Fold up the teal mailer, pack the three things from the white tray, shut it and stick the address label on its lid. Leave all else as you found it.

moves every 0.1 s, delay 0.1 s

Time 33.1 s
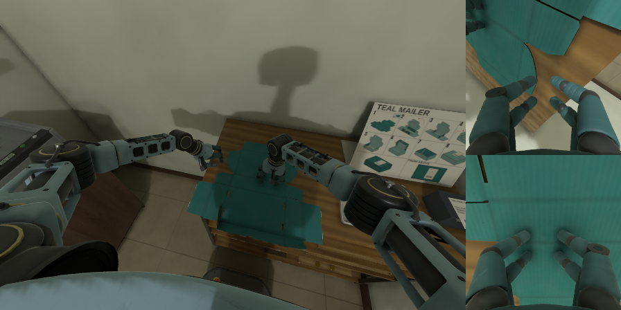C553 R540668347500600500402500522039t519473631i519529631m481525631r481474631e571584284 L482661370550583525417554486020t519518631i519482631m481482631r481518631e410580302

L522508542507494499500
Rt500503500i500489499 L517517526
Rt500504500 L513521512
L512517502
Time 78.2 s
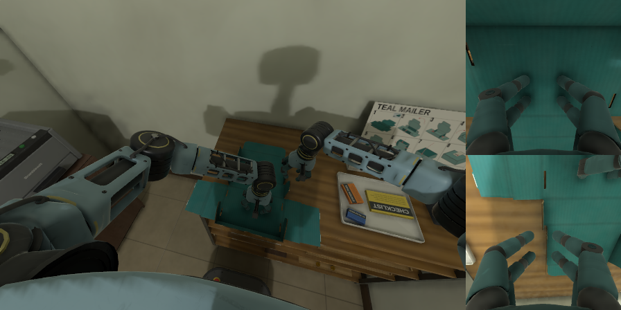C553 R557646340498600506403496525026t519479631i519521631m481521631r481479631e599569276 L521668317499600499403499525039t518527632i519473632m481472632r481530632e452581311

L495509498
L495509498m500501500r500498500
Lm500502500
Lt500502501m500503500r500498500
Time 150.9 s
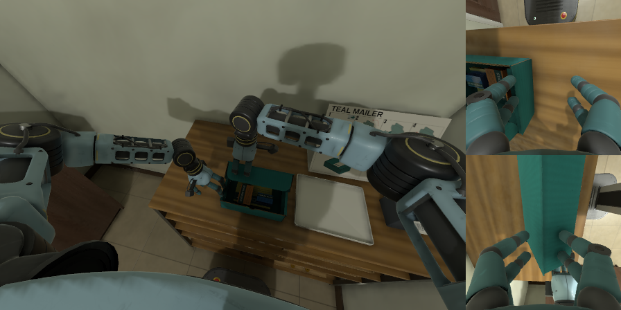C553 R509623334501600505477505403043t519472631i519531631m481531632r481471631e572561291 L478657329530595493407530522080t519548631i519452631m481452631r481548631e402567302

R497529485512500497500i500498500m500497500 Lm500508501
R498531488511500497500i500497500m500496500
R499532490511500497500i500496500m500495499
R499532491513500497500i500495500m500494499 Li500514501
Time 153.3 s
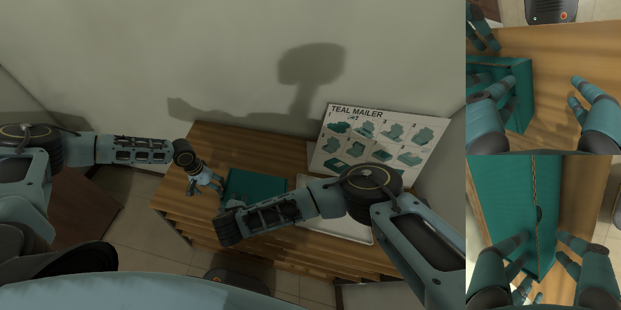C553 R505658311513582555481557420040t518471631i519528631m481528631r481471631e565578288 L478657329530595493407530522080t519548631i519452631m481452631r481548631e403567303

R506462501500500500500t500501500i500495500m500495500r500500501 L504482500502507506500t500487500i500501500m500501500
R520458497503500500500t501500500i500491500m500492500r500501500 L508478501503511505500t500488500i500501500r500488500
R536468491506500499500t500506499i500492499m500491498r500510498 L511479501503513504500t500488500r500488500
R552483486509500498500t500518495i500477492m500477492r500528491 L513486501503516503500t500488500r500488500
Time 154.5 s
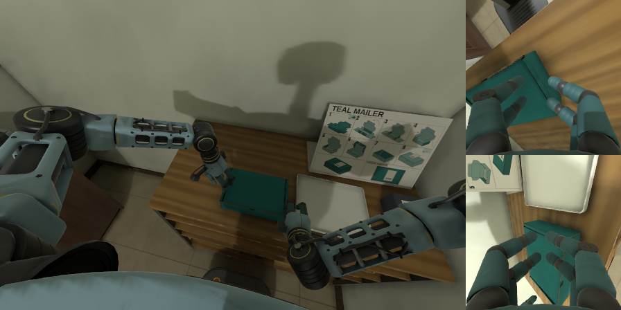C553 R551643302516565575485576437015t519482630i519514629m481514629r481486630e602567274 L488646331516598491430518569034t518516629i519465631m481466631r481514629e413563309

R567500484512501497500e553500416 L515492503504519502500i500512500m500512500
R566499484512501497500r500498500e543495410 L514492504504520502500i500512500m500511500
R566499484512500497500e531491408 L514492503504520502500t500491497i500513496m500512496r500486495
R566499484512500496500e520488411 L514492504503520502500t500501500i500504500m500504500r500501500
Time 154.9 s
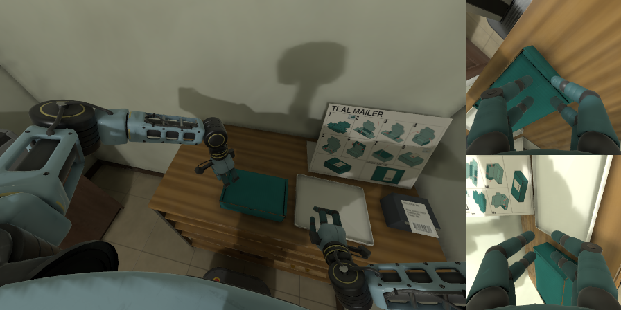C553 R573643297519554582487584448023t519480631i519519631m481520631r481480631e621568247 L493643333511599492447513584024t518518631i519478631m481478631r481518631e418562312

R566499484512499496500e510485420 L514492504503519502500t500502501
R567499484512500496500e502484434 L514492504503519502500i500498502r500507502
R567499484512500497500 L514492504504519501500
R567499484512500497500 L514492504504520501500
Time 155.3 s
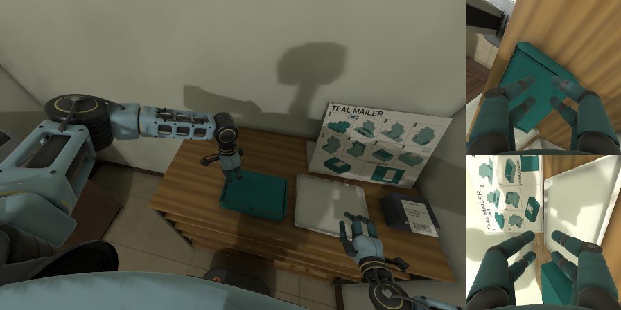C553 R596642293520541589490591460023t519480631i519520631m481520631r481480631e626563219 L498640335507599493468509594022t518519631i519481631m481481631r481518631e425561315

R566499484512500497500 L514492504504520501500
R565499485511500496500 L514492504503520502500
R565499485511500497500 L514492503503519502500
R565498485511500497500 L513493503503519502500e518495503
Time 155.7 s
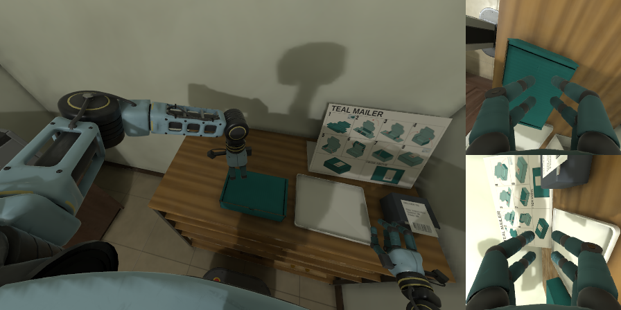C553 R619642288521528594494596473023t519480631i519520631m481520631r481480631e626558210 L503637337504600495491505599022t518519631i519481631m481481631r481519631e431560316

R565498485512500497500 L513493503504519502500e519493503
R564498485512501497500 L513492504504520502500
R560499486511501497500 L513492503503519501500
R542499491 L509494502502513501500
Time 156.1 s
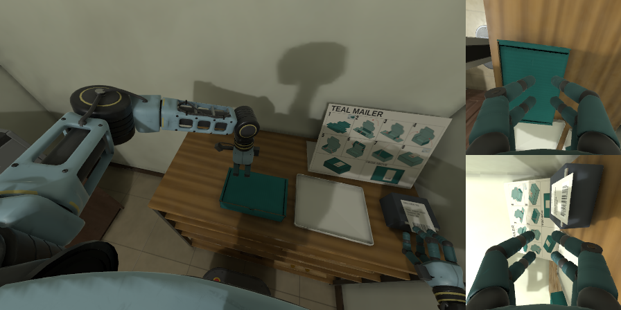C553 R641642283521514597496599487023t519480631i519520631m481520631r481480631e626559211 L508635338500600499514501599022t518519631i519481631m481481631r481519631e437558317

R521499496504501499500
R505498499
hold
hold
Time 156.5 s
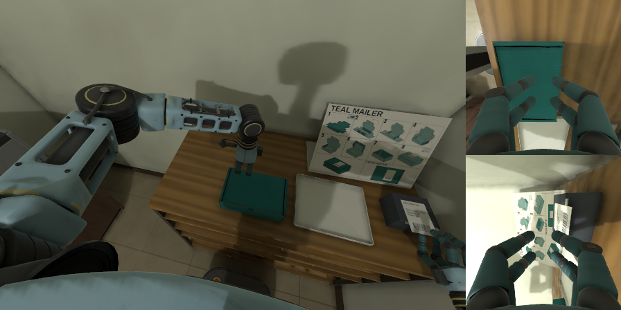C553 R649642282521509597497600491023t519480631i519520631m481520631r481480631e625562214 L510634338499600500523501597022t518519631i519481631m481481631r481519631e439557318

hold
hold
R498499499
R497498499
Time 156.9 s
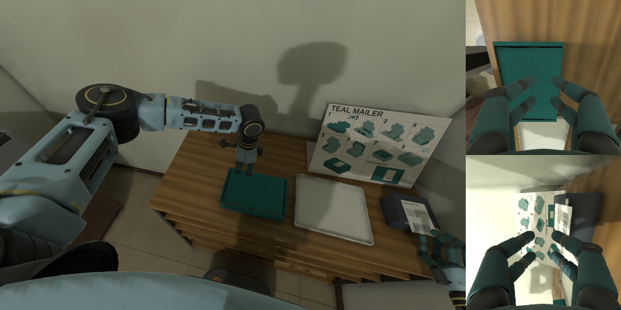C553 R650641282522509597497600492023t519480631i519520631m481520631r481480631e626562214 L510634339500600500523500597022t518519631i519481631m481481631r481519631e439557318

hold
hold
hold
hold
R501517500
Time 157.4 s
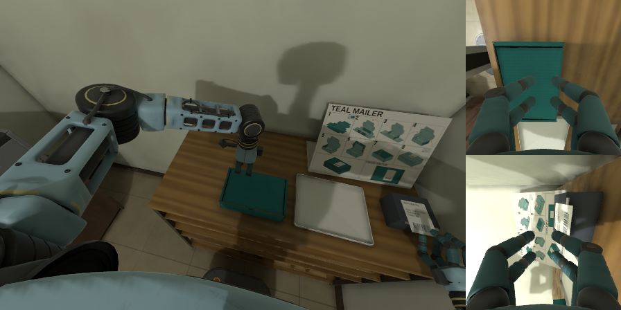C553 R649641282522509597498600492023t519480631i519520631m481520631r481480631e626562213 L510634339500600500523500597022t518519631i519481631m481481631r481519631e440557318

R502534501e495532522
R504537505
R505527510500500500500 L499500500
R507514515
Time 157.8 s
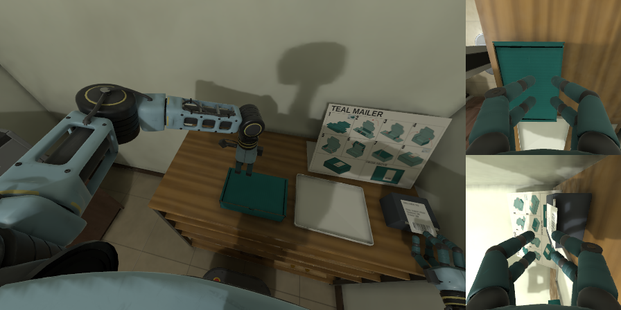C553 R650650283521509597498600492023t519480631i519520631m481520631r481480631e625570219 L510634339500600500523500597022t518519631i519481631m481481631r481519631e440557318

R507506517t500505500i500495500m500495500r500505500
R505501514
R504500509t500505500i500495500m500495500r500505500
R501499504t500505500i500495500m500495500r500505500
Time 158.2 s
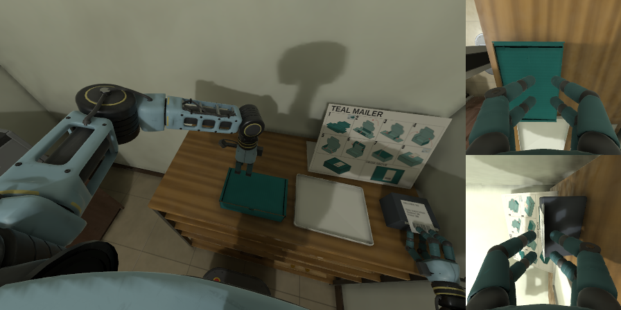C553 R653653288521508597498600492017t519483631i519517631m481517631r481483631e623575223 L510634339500600500523500597022t518519631i519481631m481481631r481519631e439557318

Rt500505500i500495500m500495500r500505500
Rt500505500i500495500m500495500r500505500
Rt500505500i500495500m500495500r500505500
Rt500505500i500495500m500495500r500505500
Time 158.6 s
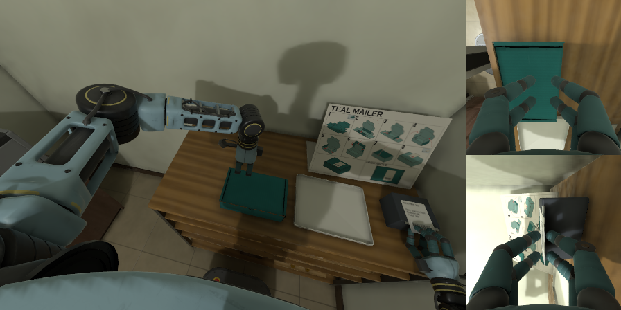C553 R653653289521509597498600492006t519489631i519511631m481512631r481488631e623575223 L510634339500600500523500597022t518519631i519481631m481481631r481519631e439557318

Rt500505500i500495500m500495500r500505500
Rt500501500i500499500m500498500r500501500
Rt500505497i500492496m500492496r500508496
Rt500509495i500485492m500486492r500515492
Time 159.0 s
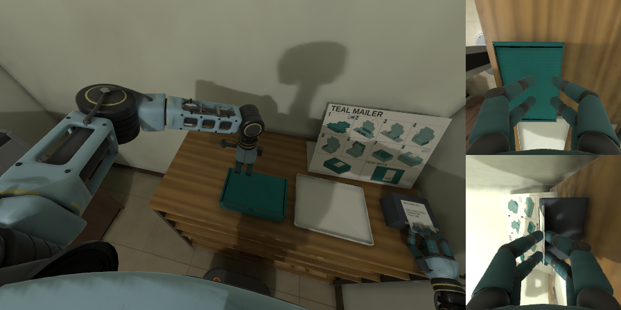C553 R653653289522509597498600492000t519493632i519508632m481507632r481492632e623575223 L510634339500600500523500597022t518519631i519481631m481481631r481519631e440557318

R498499498t500512493i500481489m500482489r500518489
R496497492i500483490m500483490r500517490
R493494486i500483491m500484491r500517491
R490492480t500511495
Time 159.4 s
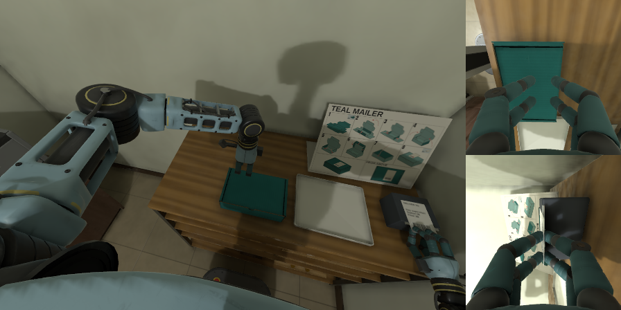C553 R653653289522508597498600492000t519495630i519506630m481506630r481494630e623575223 L510634338500600500523501597022t518519631i519481631m481481631r481519631e439557317

R489488477
R489480479
R489472480
R487467482
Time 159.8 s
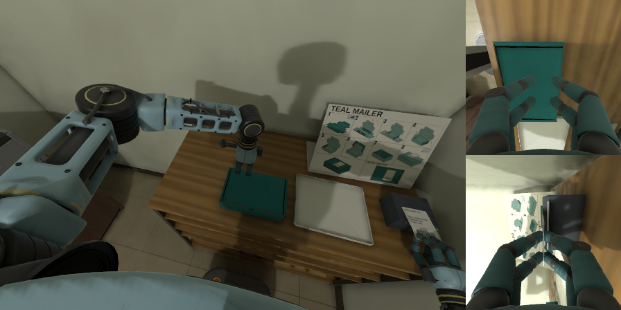C553 R650650283522509597498600491000t519495630i519506630m481505630r481494630e625570219 L510634339500600500523500597022t518519631i519481631m481481631r481519631e440557318

R482468486
R467474496500499500500
R450481507499499500500
R435489518498499500500
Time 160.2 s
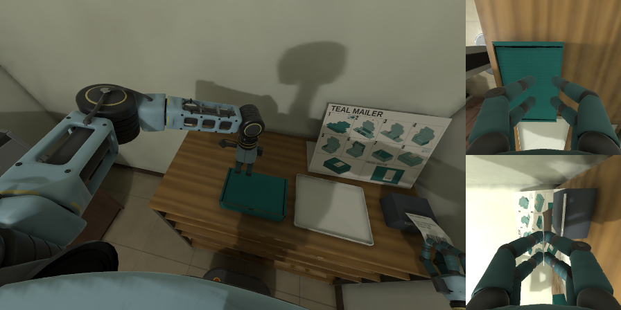C553 R645640277522510597497600491000t519495630i519506630m481505630r481494630e625560210 L510634339500600500523501597022t518519631i519481631m481481631r481519631e439557318

R427495524498499500500
R423498527498499501500
R422499527497499501500
R423499526497499501500
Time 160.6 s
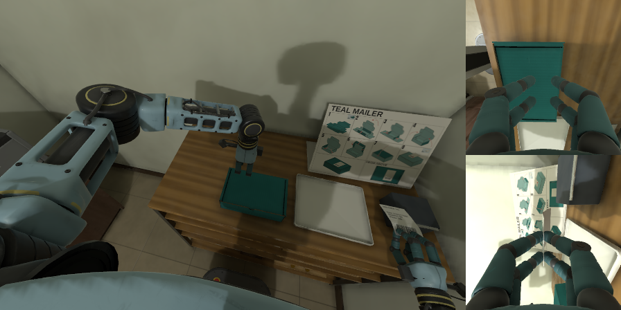C553 R622637284522512597497599488000t519495630i519506630m481505630r481494630e626559210 L510634339500600500523501597022t518519631i519481631m481481631r481519631e440557318

R423499526497499501500e499529531
R422499526497499501500e495536537
R423499527e491540543
R423500526497500500500e485544545
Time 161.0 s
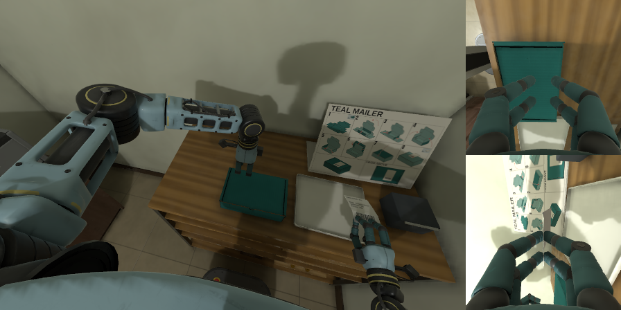C553 R596637293522516596496599485000t519495630i519506630m481505630r481494630e625568219 L510634339500600500523500597022t518519631i519481631m481481631r481519631e440557318

R423500526497500501500e478545548
R423499526497500501500
R423499526497499501500
R423499526497499501500
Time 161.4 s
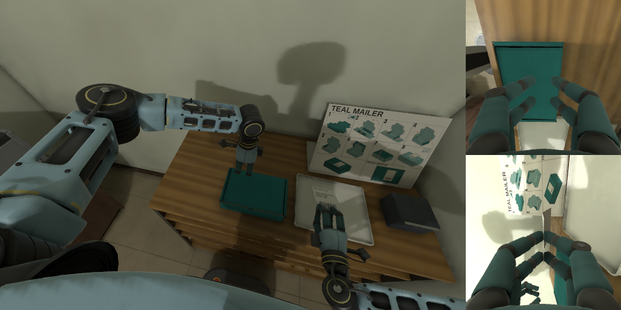C553 R570637302523519596495598481000t519495630i519506630m481505630r481494630e618584235 L510634338500600500523500597022t518519631i519481631m481481631r481519631e440557317

R423499525497499501500e451539543
R426500524497500501500e447534540
R430501521496500501500e446529535
R438503517496500501500
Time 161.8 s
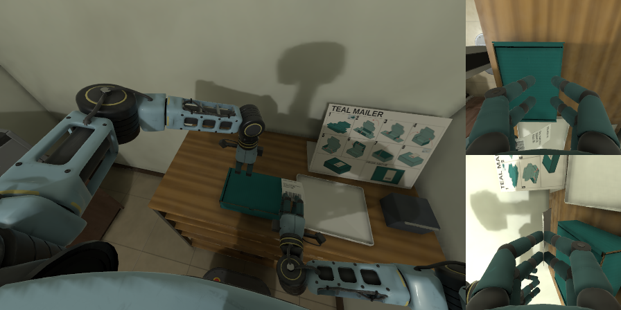C553 R544638311522523595495597478000t519495630i519506630m481505630r481494630e602598249 L510634338500600500523500597022t518519631i519481631m481481631r481519631e440557317

R446504513496499501500
R459509508493499502500
R472513505489499503500
R486517501485499504500
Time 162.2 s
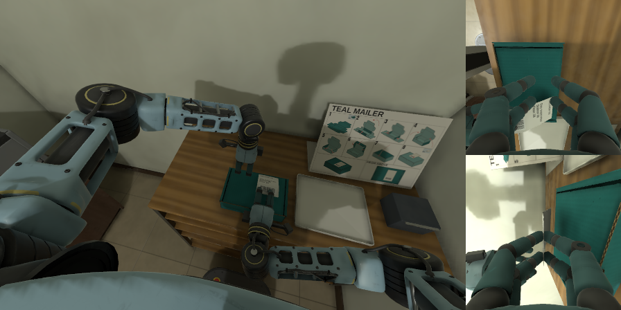C553 R525639316522527594494596473000t519495630i519506630m481505630r481494630e586606256 L510634338500600500523500597022t518519631i519481631m481481631r481519631e440557317

R494518499482499505500
R498518497479499505500
R500515497478500505500
R500510497484500504500
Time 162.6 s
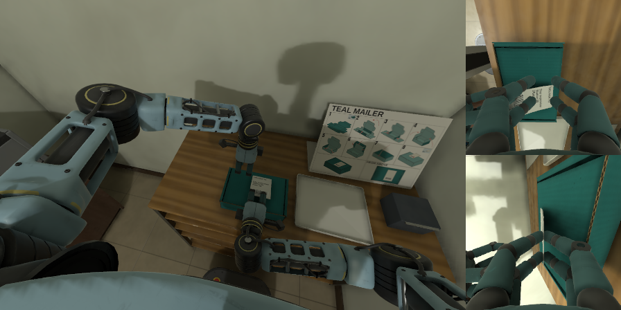C553 R521646317520546586489589455000t519495630i519506630m481505630r481494630e583606257 L510634338500600500523500597022t518519631i519481631m481481631r481519631e440557317

hold
hold
hold
hold
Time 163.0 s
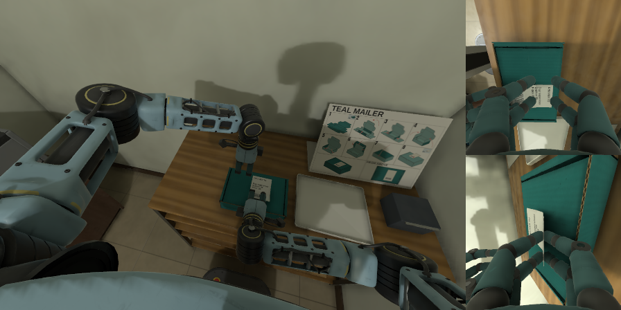C553 R521649316518559579486581443000t519495630i519506630m481505630r481494630e584606256 L510634338500600500523500597022t518519631i519481631m481481631r481519631e440557317

hold
hold
R500499498
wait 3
L511507495
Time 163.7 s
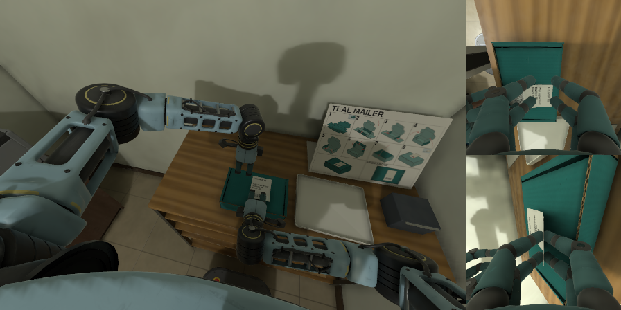C553 R521649316518559579486581443000t519495630i519506630m481505630r481494630e584606256 L510634338500600500523500597022t518519631i519481631m481481631r481519631e440557317

L523515491
L532521488
L534522487
L531523488
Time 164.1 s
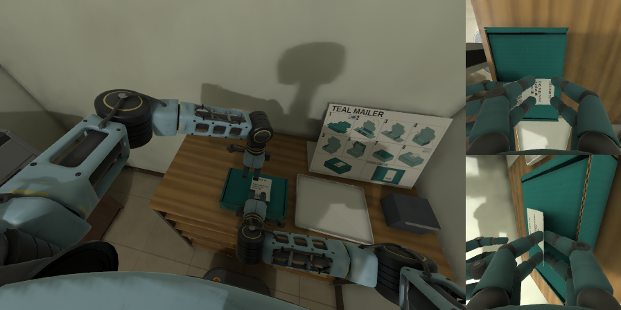C553 R521649316518559579486581443000t519495630i519506630m481505630r481494630e584606256 L518639336499600499523501597022t518519631i519481631m481481631r481519631e446560317

L527523489
L518523492
Rt500508496i500487493m500488494r500512494 L510522495
Rt500503499i500495498m500496498r500504498 L504522498
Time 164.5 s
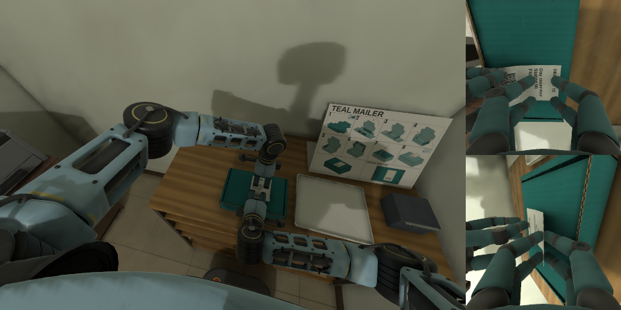C553 R521649316518559579486581443000t519495630i519506630m481505630r481494630e584606256 L526647333499600499523501597022t518519631i519481631m481481631r481519631e456566315

R500500499t500499500i500501500m500501500r500499500 L501522499e508508496
Rt500497500i500503500m500503500r500497500 L500516499e505506497
Rt500494500i500504499m500505500r500495500 Li500501500
Rt500492500i500506499m500508500r500492500
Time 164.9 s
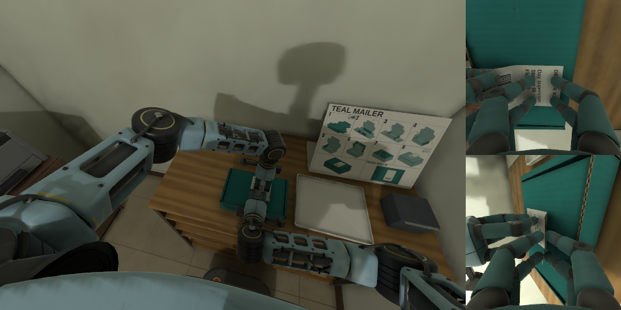C553 R521649317518559579486581443001t519493630i519510632m481508631r481492630e585606257 L527652334499600500523500597022t519519631i519480631m481481631r481519631e459568315

R500499499500501500500t500493501i500506499
R499498498500508500500
R497497495500515500500i500503499 Lt500501501i500502501
R496496493500520500500 Lm500500501
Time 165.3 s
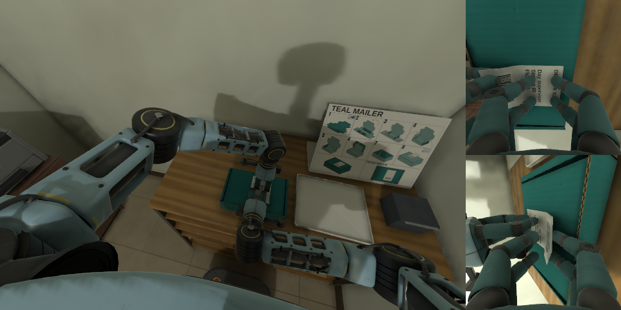C553 R521649317522558578484581444017t519485631i519518632m481515631r481485630e584607257 L527652334499600500523500597022t519518631i519480631m481481631r481519631e460568315

R494495490500521500500i500499498 Lr500501501
R493494486499517500500i500497498
R493493483499513501500r500500501 Lt500503501
R493492481499508501500i500495498 Lt500504501
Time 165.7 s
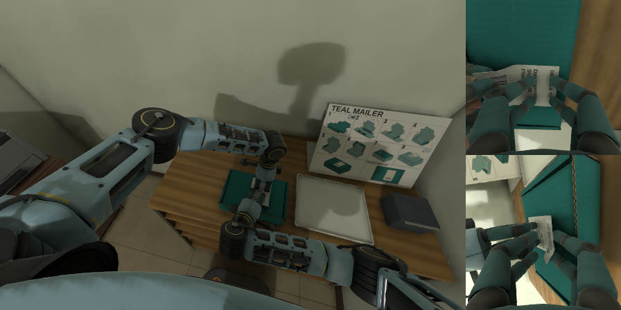C553 R520648314538558572472581449019t519485631i519520632m481516631r481484631e574610257 L527652333499600499523501597019t519516630i519481631m481480631r481517630e460568314

R494491480i500494497 Lt500505501
R493491479i500493497 Lt500505501i500502500r500504501
R494491479i500492497 Li500503500m500503500
R495493484 Li500504500m500504500r500503501
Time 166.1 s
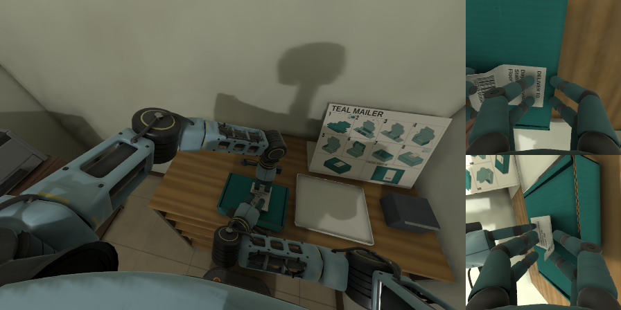C553 R519646308541559570469581450017t519485631i519518631m481516631r481484631e571611256 L527652333500600499523501597023t519519631i519480631m481479631r481518631e459568314

R498497493i500498500 Lt500500501r500501500
Ri500501501 Lt500499500m500502501r500499500
Lt500498500
Li500501501
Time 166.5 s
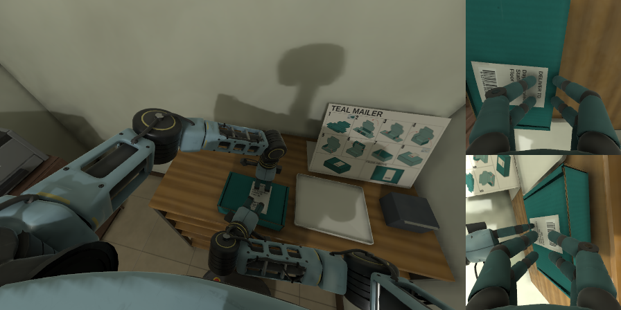C553 R518644306541559569469581450014t519485631i519515631m481516631r481484631e570612256 L528652334500600499523501597023t519521632i519482631m481481631r481520631e460569315

Lt500498500i500500501
Lt500498499
R501500502 Lt500498499
R501501503 Lt500497499
hold
R500501502
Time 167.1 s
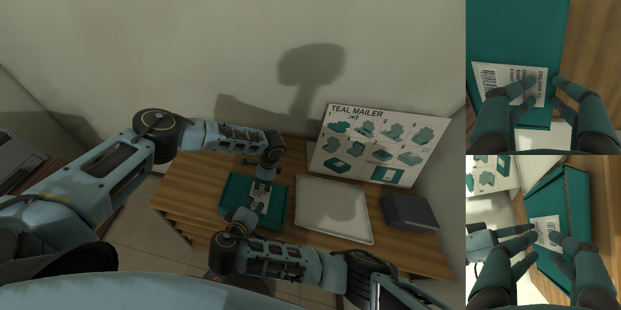C553 R518644306542559569469581450014t519485631i519515631m481516631r481484631e570612256 L528652334500600499523501597022t519520631i519482631m481481631r481519631e460569315

hold
Li500499502m500503501
R500500501 Lt500496500
R507499499497498501500t500489500i500511500m500510500r500490499 Lt500496499i500499501
R520496495492495503500t500483500i500517500m500516500r500484499 Lm500503500
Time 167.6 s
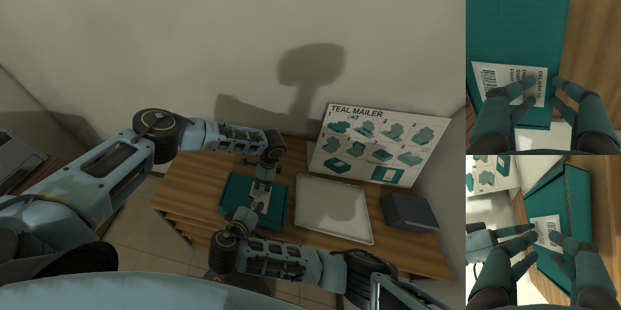C553 R518645306542559569469581450015t519485631i519516631m481516631r481484631e570612256 L528652334500600498523502597022t519520632i519482631m481480632r481519631e460569315

R534494491487492506500r500485500
R542492489484490507500e558484488 Lt500496499i500499501
R544492489483490508500m500504500r500496500
R544491489482490508500 Li500499501
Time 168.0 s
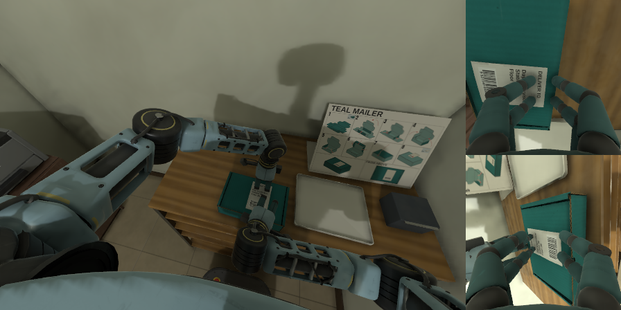C553 R529643303531571563470570435047t519468631i519531631m481531631r481469631e583610253 L527652334500600498523502597022t519520631i519481631m481480631r481519631e460569315

R544491490482491508500 L498504501t500500499i500495501m500499500r500504500
R544491491483492507500 L498493501i500494501
R546490494483493507500 L496486495t500501499i500493501r500503500
R551488496482495506500 L494486481t500502500m500499500
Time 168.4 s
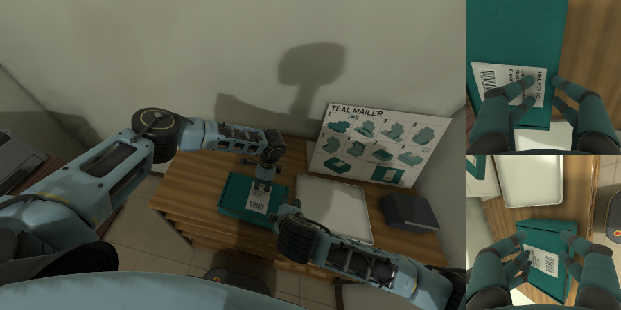C553 R543640299517585549472552419048t519468631i519532631m481532631r481468631e602600245 L527651333499600499523501597025t519520630i519478632m481480631r481522631e459568314

R556486497481497506500 L491490467t500503501i500500499m500498500
R559485499480499506500 L489497459
R551486502483500506500 L488499458e488494503
R532491503 L489500458i500501500
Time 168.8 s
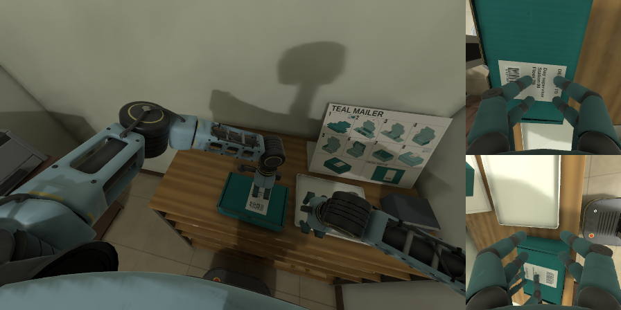C553 R562636298509595529473531409048t519468631i519532631m481532631r481468631e617585237 L525648323500600500523500597030t519522631i519477631m481478631r481522631e454566316

R514496502 L490502465
L493507477
L495512489
L498515497
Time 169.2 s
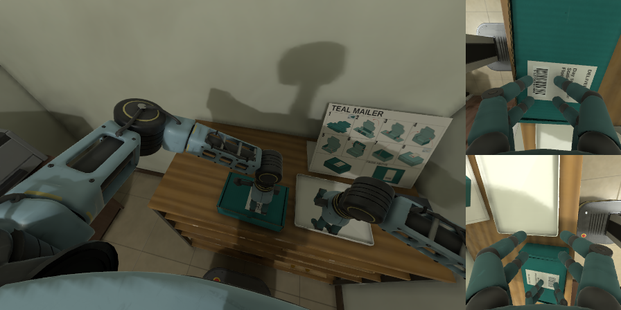C553 R568634298506597523471524407048t519468631i519532631m481532631r481468631e621579234 L522649312500600500523500597029t519523631i519477631m481478631r481522631e451564316

L499513499
hold
L499500499t500508500i500494500m500493500r500508500
L499490499t500509500r500509500
